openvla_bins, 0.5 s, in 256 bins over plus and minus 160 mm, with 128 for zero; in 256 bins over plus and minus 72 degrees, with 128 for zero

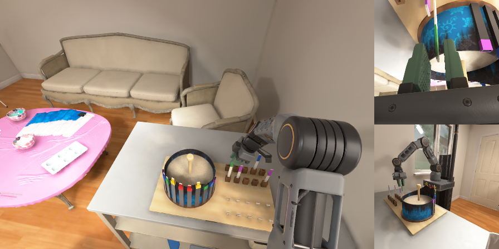R 214 157 768, -33 67 67, -17 65 -74, 20. Base. Camera 1574, 0 -75 -66

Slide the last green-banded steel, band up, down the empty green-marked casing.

128 128 128 128 128 128 0 128 128 128
